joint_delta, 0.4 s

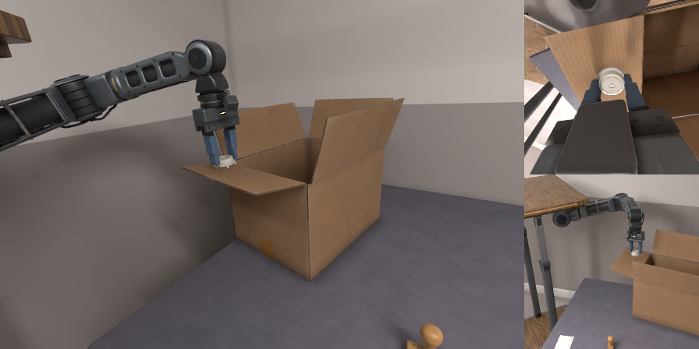R joints 22 102 82 91 80 96 28, 550 -527 1060, 3 -4 -100, 60 -80 5, 44. Torso joints 256. Camera -64 -559 1219, 94 -9 -33, -12 -99 -8

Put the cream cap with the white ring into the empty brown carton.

R597512535248531525658498
